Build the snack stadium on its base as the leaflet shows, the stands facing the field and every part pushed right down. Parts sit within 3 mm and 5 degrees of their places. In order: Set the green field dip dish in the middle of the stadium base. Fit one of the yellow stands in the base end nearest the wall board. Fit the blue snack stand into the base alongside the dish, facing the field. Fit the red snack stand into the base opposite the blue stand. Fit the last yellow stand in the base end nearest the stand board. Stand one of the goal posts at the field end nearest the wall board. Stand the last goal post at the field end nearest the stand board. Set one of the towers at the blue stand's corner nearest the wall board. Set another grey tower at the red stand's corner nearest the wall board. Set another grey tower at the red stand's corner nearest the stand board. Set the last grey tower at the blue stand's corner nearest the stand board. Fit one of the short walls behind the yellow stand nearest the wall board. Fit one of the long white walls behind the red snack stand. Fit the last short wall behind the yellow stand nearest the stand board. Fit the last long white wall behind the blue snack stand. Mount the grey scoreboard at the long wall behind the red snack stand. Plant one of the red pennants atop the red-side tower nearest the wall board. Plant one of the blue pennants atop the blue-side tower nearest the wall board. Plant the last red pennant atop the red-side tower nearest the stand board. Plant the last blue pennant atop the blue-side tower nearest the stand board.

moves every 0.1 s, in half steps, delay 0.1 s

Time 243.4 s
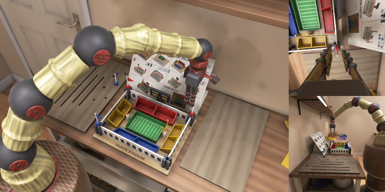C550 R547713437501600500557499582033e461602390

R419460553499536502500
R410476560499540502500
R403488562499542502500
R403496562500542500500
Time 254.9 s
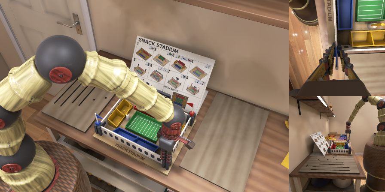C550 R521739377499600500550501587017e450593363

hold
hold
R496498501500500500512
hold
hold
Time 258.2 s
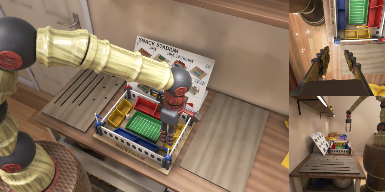C550 R521697377500600500550500587045e430579359

done
